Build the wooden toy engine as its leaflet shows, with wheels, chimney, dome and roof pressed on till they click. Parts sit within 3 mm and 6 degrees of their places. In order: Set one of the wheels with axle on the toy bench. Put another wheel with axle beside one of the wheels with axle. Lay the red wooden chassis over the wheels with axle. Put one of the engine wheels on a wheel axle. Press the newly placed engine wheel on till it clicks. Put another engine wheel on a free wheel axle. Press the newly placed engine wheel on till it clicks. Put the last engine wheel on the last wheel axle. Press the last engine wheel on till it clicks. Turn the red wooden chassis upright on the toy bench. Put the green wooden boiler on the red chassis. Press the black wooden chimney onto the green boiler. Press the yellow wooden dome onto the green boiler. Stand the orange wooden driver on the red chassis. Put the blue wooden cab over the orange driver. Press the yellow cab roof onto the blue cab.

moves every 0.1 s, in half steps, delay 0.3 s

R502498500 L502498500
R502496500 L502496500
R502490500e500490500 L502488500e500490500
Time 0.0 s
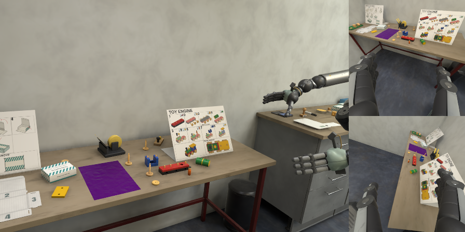C516 R647581606422548461441463572126t500425645i523574647m500574647r477574647e779528638 L629603482427540555563508578126t500576645i523426647m500426647r477426647e725587381

R502480500e500480500 L502480500e500480500
R502470500e500470502 L502470500e500470500
R504462500e500464502 L502462500e500464500
R504456500e500458500 L502454500e498460500
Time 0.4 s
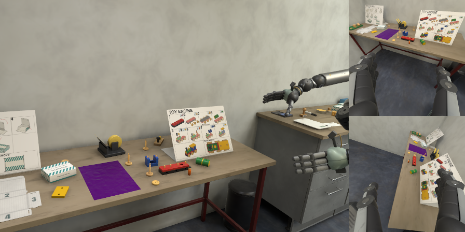C516 R647579606422548461441463572126t500425645i523574647m500574647r477574647e779527637 L629602482427540555563508578126t500576645i523426647m500426647r477426647e725586381

R502448500e500456498 L502448500e496458502
R502446500e500456498 L502448500e496458502
R502454500e500456500 L502454500e498458500
R502456500e500458500 L502456500e500458500
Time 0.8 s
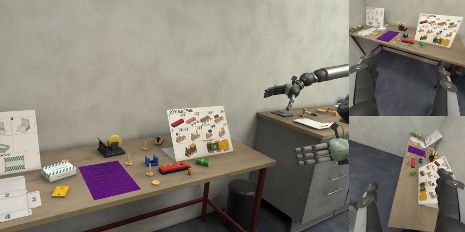C516 R647570606422548461441463572126t500425645i523574647m500574647r477574647e779520637 L629593482427540555563508578126t500576645i523426647m500426647r477426647e725579381

R502460500e500460500 L502460500e500460500
R502458500e500460500 L504458500e500460500
R504462500e500462502 L504460500e500462500
R504458500e500460502 L502458500e498460500
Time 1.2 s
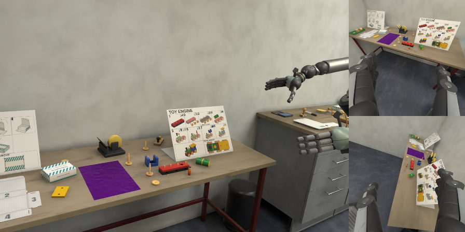C516 R647560606422548461441463572126t500425645i523574647m500574647r477574647e779510637 L629582481427540555563508578126t500576645i523426647m500426647r477426647e724569381

R502456500e498458500 L502456502e498458500
R502458500e498458500 L502458500e500458500
R502462500e498460502 L502460500e502460500
R502460500e500460502 L502458500e500460500
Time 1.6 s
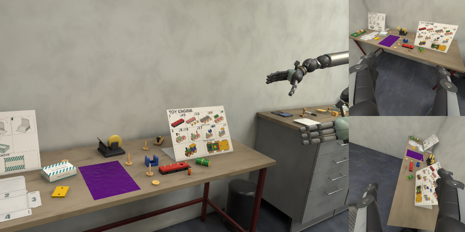C516 R647551606422548461441463572126t500425645i523574647m500574647r477574647e779501637 L629573482427540555563508578126t500576645i523426647m500426647r477426647e724560381

R504460500e500460500 L502460500e500462500
R504460500e500460500 L504460500e500460500
R502458500e498460500 L504458500e500460500
R502458500e498460500 L502458500e498462500
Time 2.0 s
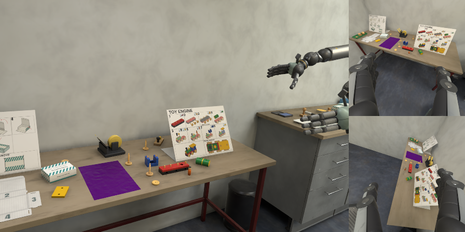C516 R647542606422548461441463572126t500425645i523574647m500574647r477574647e779492637 L629564482427540555563508578126t500576645i523426647m500426647r477426647e724551381

R502460500e498460502 L502460500e500462500
R502460500e498460502 L502460500e500460500
R502458500e500460500 L502458500e500460500
R504460500e500462500 L502460500e500462500
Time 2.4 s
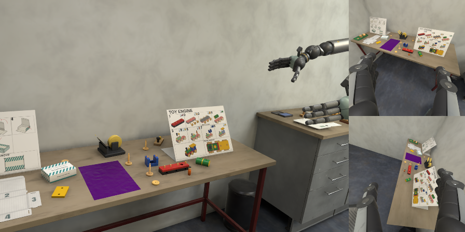C516 R647533606422548461441463572126t500425645i523574647m500574647r477574647e779483637 L629556482427540555563508578126t500576645i523426647m500426647r477426647e724542381

R504460500e500462500 L504460500e500462500
R502462500e498462502 L504462500e500462500
R502470500e496462504 L502470500e502464500
R502480500e495468506 L502478500e502468500
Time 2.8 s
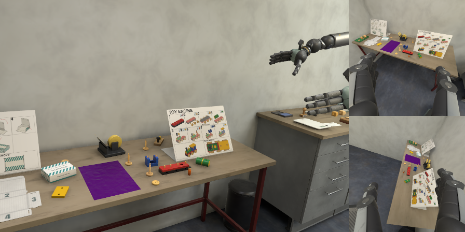C516 R647524606422548461441463572126t500425645i523574647m500574647r477574647e779474637 L629547481427540555563508578126t500576645i523426647m500426647r477426647e725534381

R502488500e498482504 L502488500e502482500
hold
hold
hold
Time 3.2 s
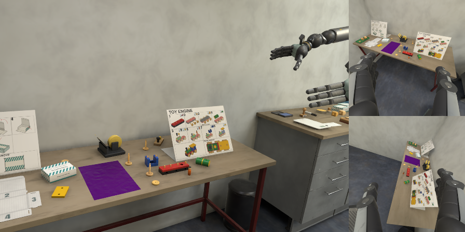C516 R647519606422548461441463572126t500425645i523574647m500574647r477574647e779466638 L629541482427540555563508578126t500576645i523426647m500426647r477426647e725525381

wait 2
B501501499
B504503496
B508507492
B512511488
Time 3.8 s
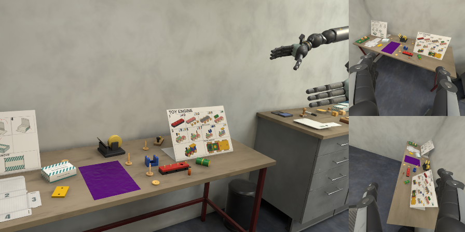C516 R647518606422548461441463572126t500425645i523574647m500574647r477574647e779466638 L629541482427540555563508578126t500576645i523426647m500426647r477426647e725525381

B517514485
B521518481
B525521476
B529524472
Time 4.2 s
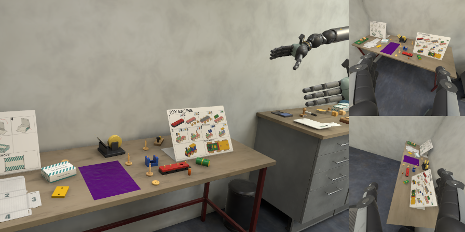C516 R646518606421548462443463574126t500425645i523574647m500574647r477574647e778466634 L625541482428540557564508576126t500576645i523426647m500426647r477426647e719525379

B533527469
B535529467
B538532464
B542534461
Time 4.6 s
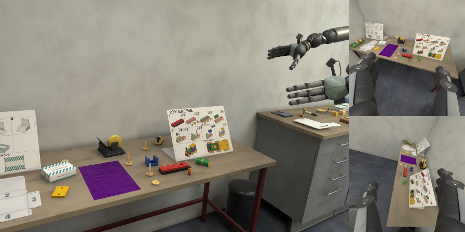C516 R641518604418548468448463577126t500425645i523574647m500574647r477574647e775466623 L612541482432540562569508571126t500576645i523426647m500426647r477426647e698525373

B546537457
B548538455
B549540454
R500500500 B551541452
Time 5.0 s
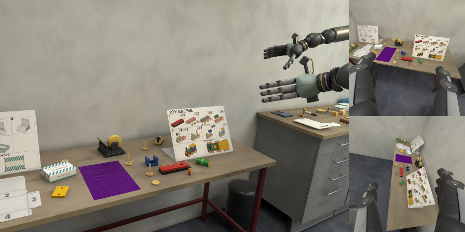C516 R633518603415548477457463583126t500425645i523574647m500574647r477574647e768466607 L591541484439540569577508563126t500576645i523426647m500426647r477426647e664525367

B554543450
B555544449
B555544449
B557545447
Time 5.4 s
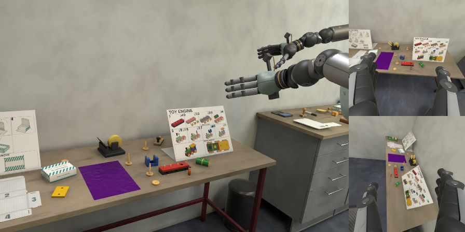C516 R623518602413548490470463588126t500425645i523574647m500574647r477574647e758466587 L564541491450540577585508552126t500576645i523426647m500426647r477426647e620525364

B558546446
B557545447
B557545447
B557545447
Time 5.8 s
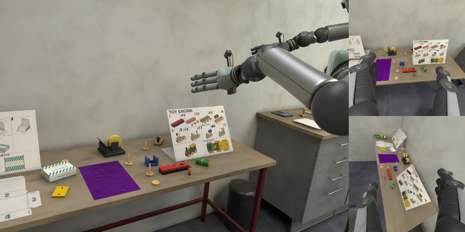C516 R612518602412548504484463592126t500425645i523574647m500574647r477574647e742466566 L536541502463540584592508537126t500576645i523426647m500426647r477426647e571525368

B555544449
B552542451
B552542451
B550540453
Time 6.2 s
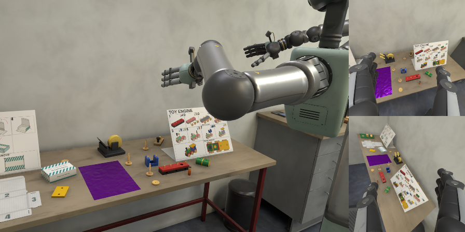C516 R601518605414548518499463593126t500425645i523574647m500574647r477574647e723466548 L509541519477540589597508522126t500576645i523426647m500426647r477426647e522525381

B548539456
B544536459
B541534461
B538531464
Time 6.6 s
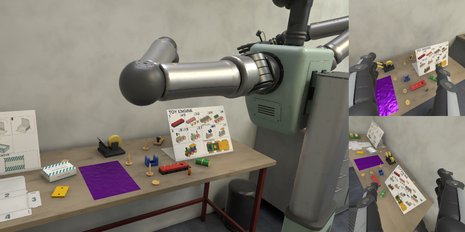C516 R591518609418548531513463592126t500425645i523574647m500574647r477574647e704466534 L488541538491540591599508507126t500576645i523426647m500426647r477426647e479525400

B535529467
B532526470
B528523473
B524520477
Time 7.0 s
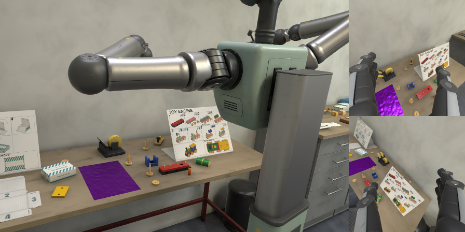C516 R583518614422548541524463590126t500425645i523574647m500574647r477574647e686466525 L472541556502540592600507495126t500576645i523426647m500426647r477426647e447525419

B520517481
B516514485
B511510489
B507506492
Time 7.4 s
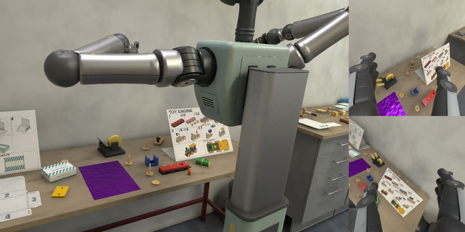C516 R578518618426548547532463587126t500425645i523574647m500574647r477574647e674466521 L463541569510540591599507486126t500576645i523426647m500426647r477426647e427525435

B503503496
hold
hold
hold
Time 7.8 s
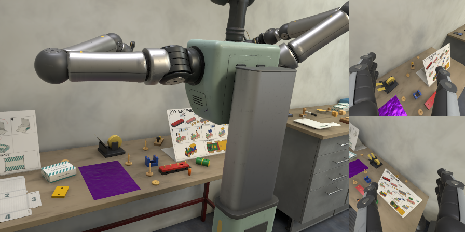C516 R577518619428548550535463586126t500425645i523574647m500574647r477574647e668466518 L459541575513540591598507483126t500576645i523426647m500426647r477426647e418525442

hold
hold
hold
hold
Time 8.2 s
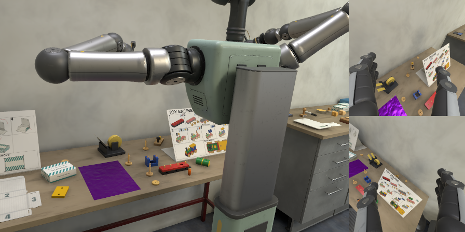C516 R577518619428548550535463586126t500425645i523574647m500574647r477574647e668466519 L460541575513540591598508483126t500576645i523426647m500426647r477426647e418525442

hold
Li500499500r500499500
Li500493497r500493497
Li500486493r500486493
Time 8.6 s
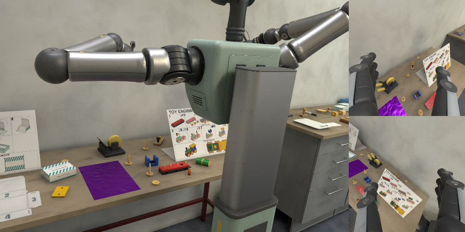C516 R577518619428548550535463586126t500425645i523574647m500574647r477574647e668466519 L459541575513540591598508483126t500576645i523426647m500426647r477426647e418525442

Li500482490r500482490
Li500480487r500480487
Li500485489r500485489
Li500490492r500490492
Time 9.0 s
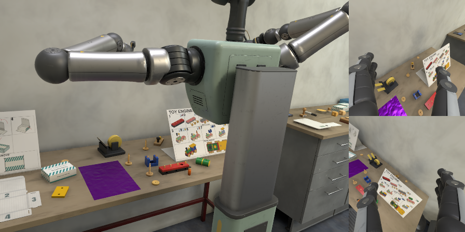C516 R577518619428548550535463586126t500425645i523574647m500574647r477574647e668466519 L459541575513540591598508483126t500576645i523419644m500426647r477419644e418525442

hold
hold
L502510496496500496500t500497500m500503500
L507524495493500491500t500494500m500506500
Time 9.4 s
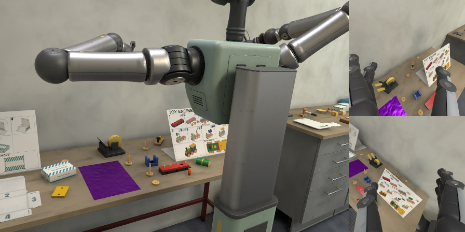C516 R577518619428548550535463586126t500425645i523574647m500574647r477574647e668466519 L459541575513540591598508483126t500576645i523399631m500426647r477399631e418525442

L511546491485500486500t500491500m500509500
L515568487478498480500t500490500m500510500
L520590482470498475500t500490500m500510500
L524604478466498477500t500492500m500510500
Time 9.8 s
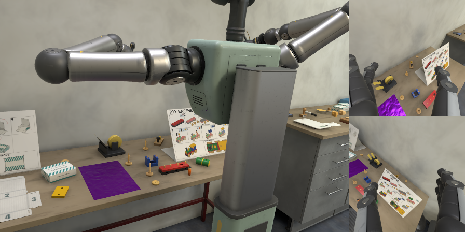C516 R577518619428548550535463586126t500425645i523574647m500574647r477574647e668466519 L460544574514542590598504482125t500573645i523397629m500429647r477397629e418525442

L526606477464496482500t500494500m500511500
L527606473463496488500t500494500m500511500
L527604475462496494500t500494499m500511500
L527606475462498500500t500493499m500511500
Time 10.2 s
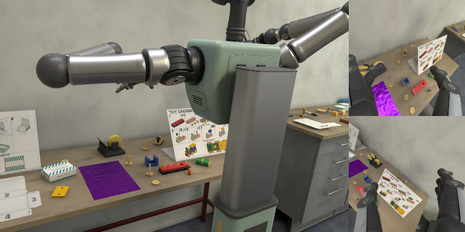C516 R577518619428548550535463586126t500425645i523574647m500574647r477574647e668466519 L464563571522556580598484485101t500561646i523397629m500442647r477397629e417530446

L528608477461500508500t500492499m500511500e497546586
L528610477462500514500t500491500m500512500
L526606480466500517500t500491500m500512500
L528610479468500519500t500491500m500512500e510528598
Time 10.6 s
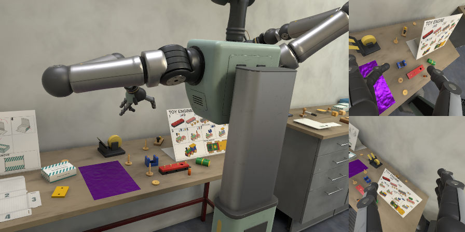C516 R577518619428548550535463586126t500425645i523574647m500574647r477574647e668466519 L470587565523575562597475494081t500554645i523397629m500456647r477397629e416539457

L528608479472500519500t500491500m500512500e510502599
L524602480476500518500t500491500m500506500e515500592
L522596478478498516500t500490500m500505500e520512580
L518584478485498513500t500489500e525526557
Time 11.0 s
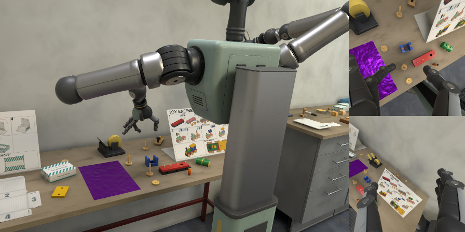C516 R577518619428548550535463586126t500425645i523574647m500574647r477574647e668466519 L476613560514591539599485499058t500545645i523397629m500469647r477397629e417548478

L514562481489498509500t500488500
L512542485493498505500t500498499m500502499
L507524491496498504500t500493498i500503502m500513496r500503502
L503512494t500498500i500501500m500500499r500501500
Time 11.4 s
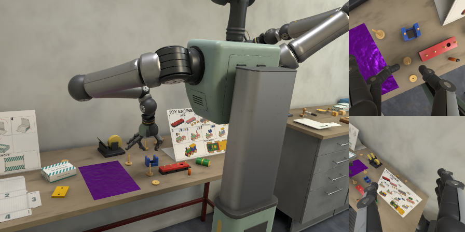C516 R577519620428548550535463586126t500425645i523574647m500574647r477574647e668466518 L480634556503597524600497501039t500534645i523397629m500477647r477397629e421551494

L502506496t500496500i500499499m500497501r500499499
Lt500497501
Lt500495499i500500501m500506498r500500501
Lt500489496i500505504m500518493r500505504
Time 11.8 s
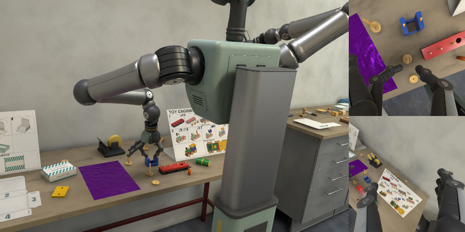C516 R577518619428548550535463586126t500425645i523574647m500574647r477574647e668466518 L482640554499598521600500502025t500527644i523399630m500484645r477399630e424555497

Lt500500501i500500501m500499500r500500501
Lt500502501m500491503
hold
hold
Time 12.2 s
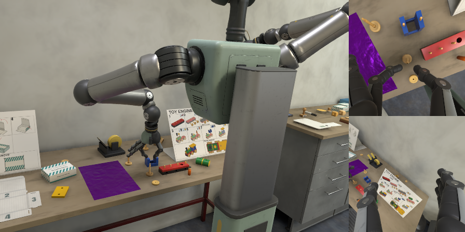C516 R577518619428548550535463586126t500425645i523574647m500574647r477574647e668466518 L482641554499598521600500502018t500522644i523399630m500487644r477399630e424555497

hold
hold
L498498496
hold
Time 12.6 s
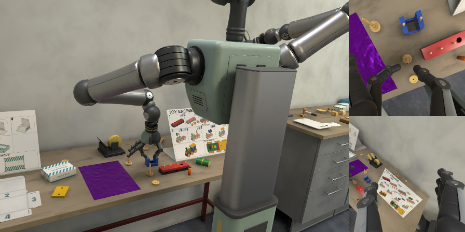C516 R577518619428548550535463586126t500425645i523574647m500574647r477574647e668466518 L482641554499598521600500502028t500524645i523398629m500478647r477398629e424555497

L500498496
hold
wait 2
L500504498
L502510498
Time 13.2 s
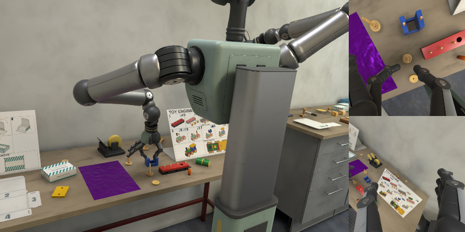C516 R577518619428548550535463586126t500425645i523574647m500574647r477574647e668466518 L482641554499598521600500502028t500524645i523398629m500478647r477398629e424555497

L502522498
L502532498t500499500m500502500
L500540498t500496500m500505500
L500540498
L500536498t500499500m500502499
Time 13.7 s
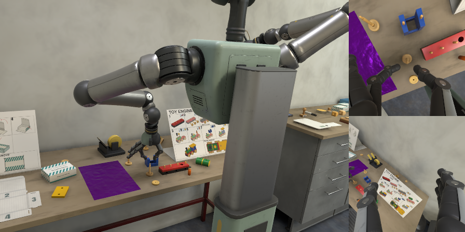C516 R577518619428548550535463586126t500425645i523574647m500574647r477574647e668466518 L482643554499598520600500502028t500524645i523398629m500478647r477398629e424556497

L500526498t500496499i500504503m500506498r500504503
L500516498t500498500i500499500m500501500r500499500
L502508498i500500501m500503500r500500501
Lt500497499i500504503m500504499r500504503
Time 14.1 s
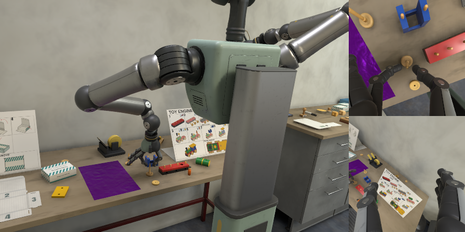C516 R577518619428548550535463586126t500425645i523574647m500574647r477574647e668466518 L482652554499598520600500502021t500521645i523398629m500482646r477398629e426560495

Lt500501500i500500499m500499500r500500499
Lt500501501i500497497m500497501r500497497
Lt500501501i500494495r500494495
hold
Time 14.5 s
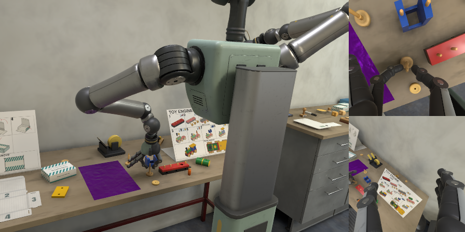C516 R577518619428548550535463586126t500425645i523574647m500574647r477574647e668466518 L482655554499598521600500502015t500519644i523399631m500486646r477399631e426561495

hold
L498500500t500499500m500501500
L498500502t500495500m500505500
hold
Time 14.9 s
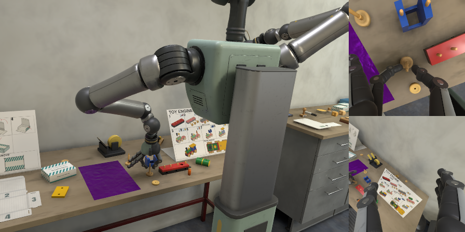C516 R577518619428548550535463586126t500425645i523574647m500574647r477574647e668466518 L482655554499598521600500502018t500519645i523399630m500483646r477399630e426561495

Lt500495500m500505500
Lt500495500m500505500
Lt500495500m500505500
Lt500495500m500505500
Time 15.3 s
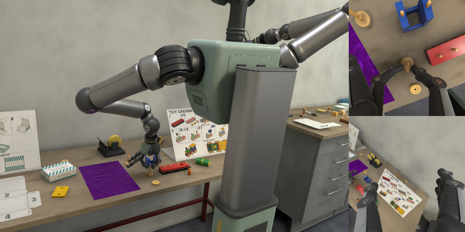C516 R577518619428548550535463586126t500425645i523574647m500574647r477574647e668466518 L482655554500598521600500502012t500516645i523397629m500486647r477397629e426561495

Lt500498499i500501500m500504498r500501500
L500498498t500497498i500504503m500507496r500504503
L500494498i500506505r500506505
L498488498t500494498i500506505m500508497r500506505
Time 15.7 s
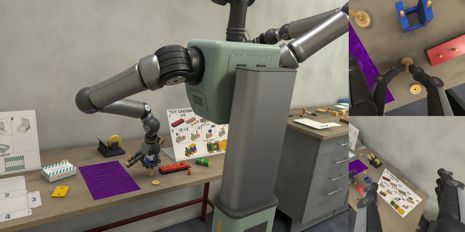C516 R577518619428548550535463586126t500425645i523574647m500574647r477574647e668466518 L482655554499598521600500502005t500512645i523397629m500490647r477397629e426561495

L492476501500498500500i500506505r500506505
L485464507500494500500i500506505r500506505
L468458517500490500500i500506504r500506504
L451460525500484500500i500503502r500503502
